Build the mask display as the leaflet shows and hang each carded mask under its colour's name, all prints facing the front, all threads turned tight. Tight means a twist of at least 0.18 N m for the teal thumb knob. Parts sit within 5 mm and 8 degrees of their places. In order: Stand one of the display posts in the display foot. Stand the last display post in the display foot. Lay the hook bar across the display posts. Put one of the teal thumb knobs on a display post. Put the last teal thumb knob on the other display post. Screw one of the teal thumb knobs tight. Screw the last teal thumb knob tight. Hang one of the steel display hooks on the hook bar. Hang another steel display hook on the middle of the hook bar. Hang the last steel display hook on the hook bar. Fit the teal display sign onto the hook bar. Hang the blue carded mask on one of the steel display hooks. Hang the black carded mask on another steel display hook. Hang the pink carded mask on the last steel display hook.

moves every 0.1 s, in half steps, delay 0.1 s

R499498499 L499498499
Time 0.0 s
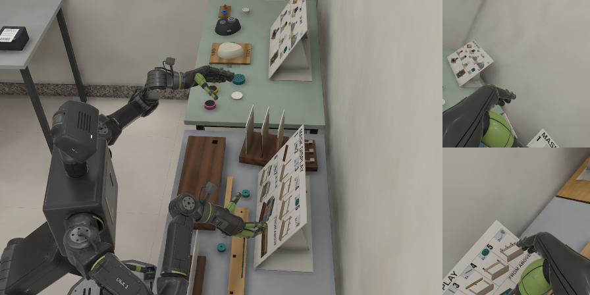C545 R513808499561539569559535427096t515488623i521606624m504606625r487607622l472604602e454806415 L494776607585529457452510413096t515512623i521394624m504394625r487393622l472396602e417825647

hold
Li501500500r500511501l500502501
Li502500500m501500500r500542494l502524507
Li502500500m502500500r502563467l506554496
Lr503550448l507561468
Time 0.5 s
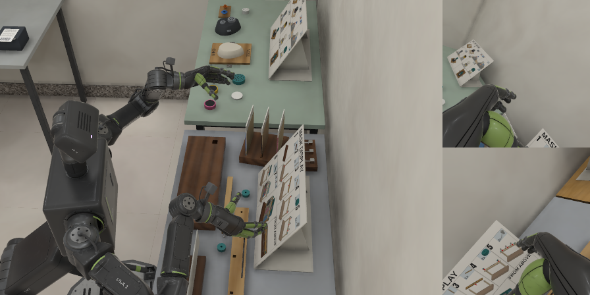C545 R513808499561539569559535427096t515488623i521606624m504606625r487607622l472604602e454806415 L494776607585529457452510413096t515512623i523395624m505394625r488450602l476438605e417825647

Ll505538455
Ll501511465
Ll500500486
Lr500500495l501500495
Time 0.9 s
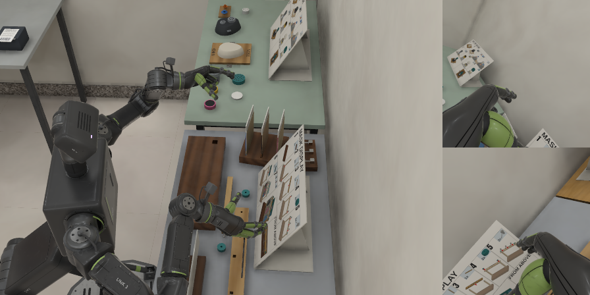C545 R513808499561539569559535427096t515488623i521606624m504606625r487607622l472604602e454806415 L494776607585529457452510413096t515512623i523394624m506394625r490460571l478462563e417825647

Ll501499497
Ri501500500r500489501l500498501 Lr500500498l501500498
Ri502500500m501500500r500458494l502476507 Lr500500499l500499499
Ri502500500m502500500r502437467l506446496
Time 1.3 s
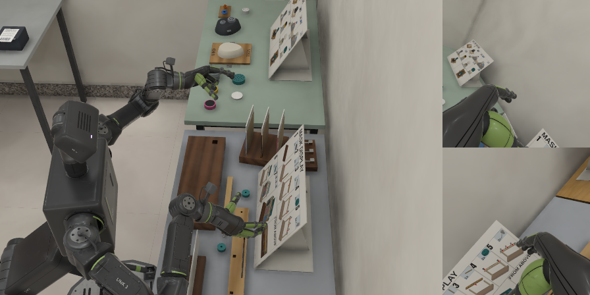C545 R513808499561539569559535427096t515488623i523605624m504606625r487576620l473589608e454806415 L494776607585529457452510413096t515512623i523394624m506394625r490460567l479461560e417825647

Rm502500500r503450448l507439468
Rl505462455
Rl501489465
Rl500500486
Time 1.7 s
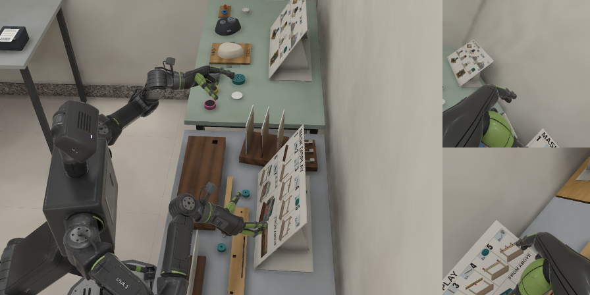C545 R513808499561539569559535427096t515488623i523606624m506606625r490540571l478538564e454806415 L494776607585529457452510413096t515512623i523394624m506394625r490460566l479461560e417825647

Rr500501495l501500495
R497498500l501501497
R495502506503498503500l500501497
R489508515506492505500r500500499l500501499
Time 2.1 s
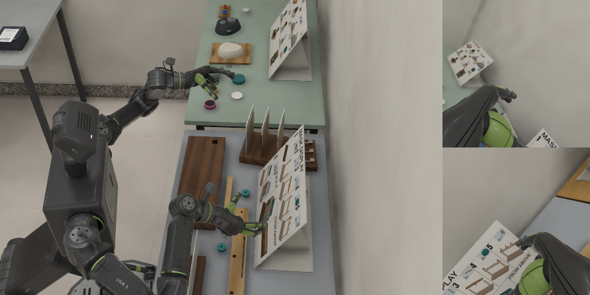C545 R513808499561539569560536428096t515488623i523606624m506606625r490541567l479539560e454806415 L494776607585529457452510413096t515512623i523394624m506394625r490460566l479461560e417825647

R484514526510488510500e499498499
R476518535516486515500e499494499
R468522544521482522500e498498496
R460524552525478526500e498504496
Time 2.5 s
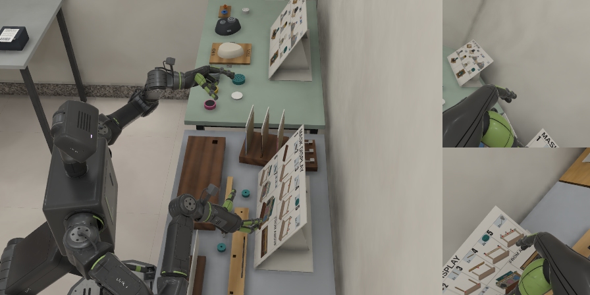C545 R508812508548536580562550440096t515488623i523606624m506606625r490540566l479539560e454806415 L494776607585529457453510413096t515512623i523394624m506394625r490460566l479461560e417825647

R451524558529476530500e499500499
R439522563535476535500e497500494
R430516564541476544500e495500493
R425506564544478549500e497500494
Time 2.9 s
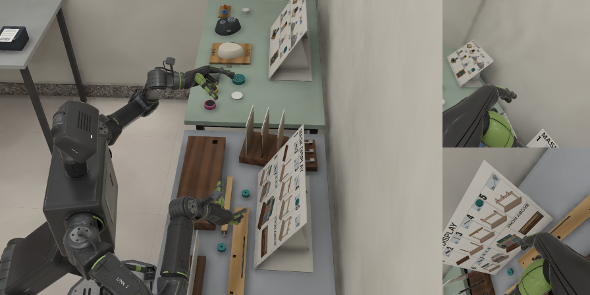C545 R495817522525523594553578467096t515488623i523606624m506606625r490540566l479539560e454806415 L494776607585529457453510413096t515512623i523394624m506394625r490460566l479461560e417825647

R422494561550480555500e497504497
R422482558555484562500e497504497
R427470550556488569500e495502493
R438454541558494573500e496498496
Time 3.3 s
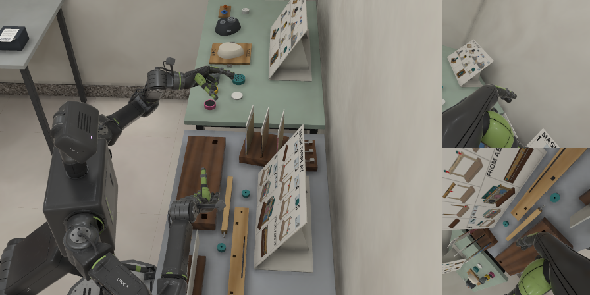C545 R478812535510491599513599508096t515488623i523606624m506606625r490540566l479539560e453806415 L494776607585529457452510413096t515512623i523394624m506394625r490460566l479461560e418825647

R455444531560500577500e496500496
R474438522558506581500e497500497
R496438513558512584500e499508499
R517444502557518591500e499510499
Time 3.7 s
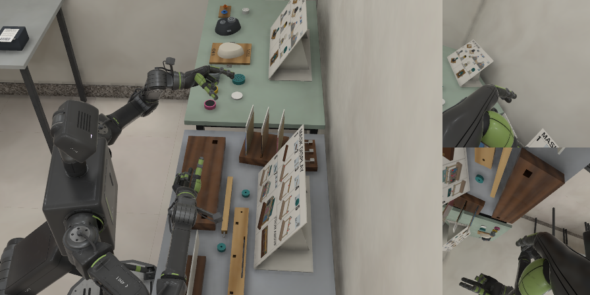C545 R473799540531461587459577549096t515488623i523606624m506606625r490540566l479539560e453806414 L494776607585529457453510413096t515512623i523394624m506394625r490460566l479461560e417825647

R534454496555520605500
R546466488552522614500
R555486485551522616500
R559506481548524613500
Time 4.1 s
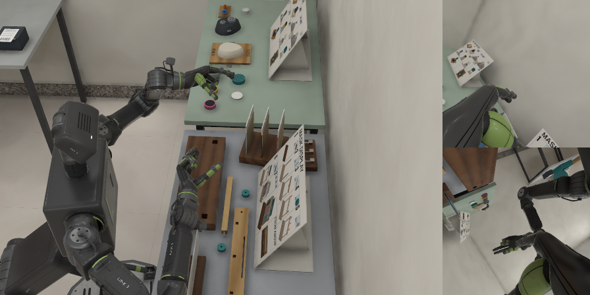C545 R484792538573475563435503576096t515488623i523606624m506606625r490540566l479539560e453808414 L494776607585529457453510413096t515512623i523394624m506394625r490460566l479461560e418825647

R560524476544526609500
R557540474541526603500
R551554471538528598500
R541564470530530591500
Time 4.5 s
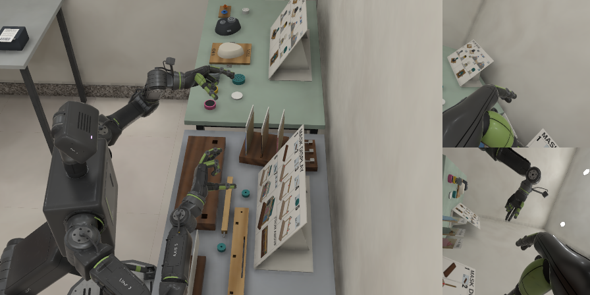C545 R498803532585523547475439576096t515488623i523606624m506606625r490540566l479539560e453813415 L494776607585529457452510413096t515512623i523394624m506394625r490460566l479461560e418825647

R529570472526530584500
R519570474523528576500
R510568474520526567500e499512501
R503562476515526557500e502502504
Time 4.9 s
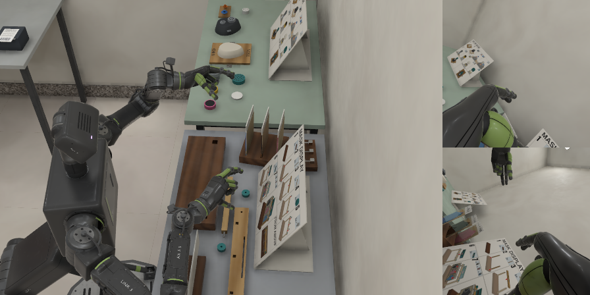C545 R502820526568562538531428562096t515488623i523606624m506606625r490540566l479539560e453817416 L494776607585529457452510413096t515512623i523394624m506394625r490460566l479461560e417825647

R498556479512524549500
R494548483509520541500
R492538485505516532500
R492526488502510524500
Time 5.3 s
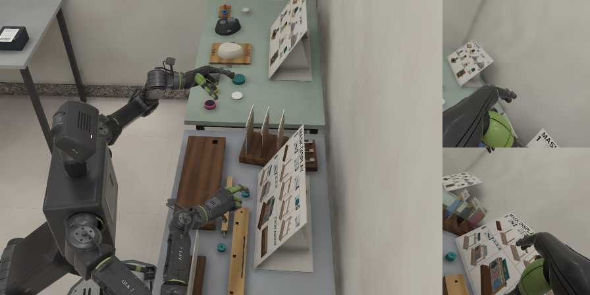C545 R501832522551579534561439550096t515488623i523606624m506606625r490540566l479539560e454818417 L494776607585529457452510413096t515512623i523394624m506394625r490460566l479461560e417825647

R494514492501506514500
R497504494500504506500
R499500499
hold
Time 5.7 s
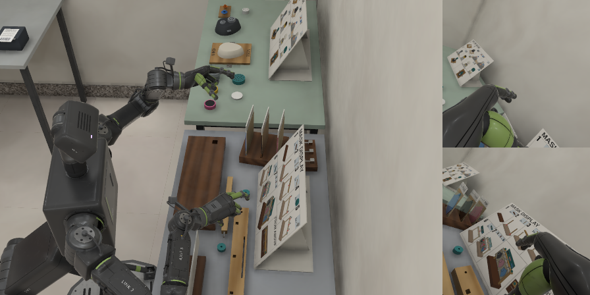C545 R500834521547582533567443548096t515488623i523606624m506606625r490540566l479539560e454818417 L494776607585529457452510413096t515512623i523394624m506394625r490460566l479461560e417825647

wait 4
R496496499
hold
R497496497
hold
hold
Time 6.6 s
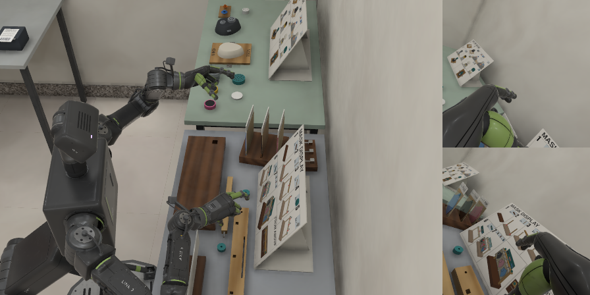C545 R500834521547582533567443548096t515488623i523606624m506606625r490540566l479539560e454818417 L494776607585529457452510413096t515512623i523394624m506394625r490460566l479461560e417825647

R499496499 L497496497
R499488499e500488500 L496488499e500492500
R499476499e500474500 L499474499e500478500
R499462499e500462500 L499460499e500462500
R499450499e500454500 L497450497e503454500
